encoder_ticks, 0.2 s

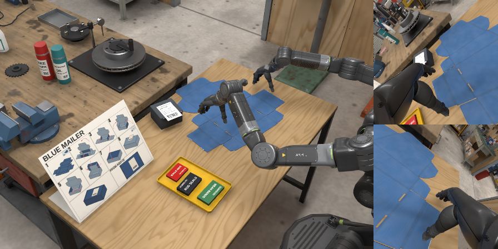R joints 74 23 -66 59 49 -72 40, 666 -183 877, -14 1 -99, 99 -10 -14, 96, tips 15 -12 123, 21 106 124, 4 106 125, -13 107 122, -28 104 102. L joints 65 24 -38 70 38 -84 20, 651 219 941, -8 0 -100, -99 6 8, 96, tips 15 12 123, 21 -106 124, 4 -106 125, -13 -107 122, -28 -104 102. Torso joints 282. Base. Camera -155 1265 2093, 50 -54 -68, -73 -69 0
2892,2310,1293,2724,2601,1234,2504,96,15,-12,123,21,106,124,4,106,125,-13,107,122,-28,104,102,2789,2322,1619,2849,2478,1095,2276,96,15,12,123,21,-106,124,4,-106,125,-13,-107,122,-28,-104,102,282,0,0,2048

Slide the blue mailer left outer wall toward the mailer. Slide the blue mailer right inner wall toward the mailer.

2890,2311,1293,2727,2599,1237,2506,96,15,-12,123,21,106,124,4,106,125,-13,107,122,-28,104,102,2817,2280,1613,2675,2489,1184,2183,96,15,12,123,21,-106,124,4,-106,125,-13,-107,122,-28,-104,102,282,0,0,2048
